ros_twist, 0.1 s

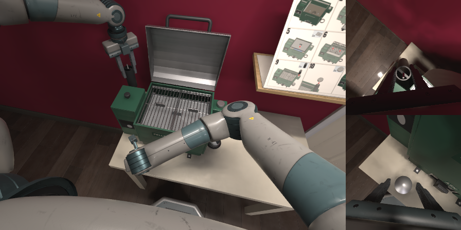R 344 197 24, 30 17 -94, 49 -87 0, 88. L 664 343 257, 1 0 -100, 75 -66 1, 44. Base. Head 12 55. Camera 127 18 760, 56 12 -82, 21 -98 0

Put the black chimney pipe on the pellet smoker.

right_twist: {linear: {x: 0.000, y: 0.000, z: 0.000}, angular: {x: 0.00, y: 0.00, z: 0.00}}
right_gripper: {position: 0.088}
left_twist: {linear: {x: -0.049, y: -0.107, z: 0.215}, angular: {x: 0.00, y: 0.00, z: 0.00}}
left_gripper: {position: 0.034}
cmd_vel: {linear: {x: 0.000, y: 0.000}, angular: {z: 0.00}}
head: {pan: 0.00, tilt: 0.00}
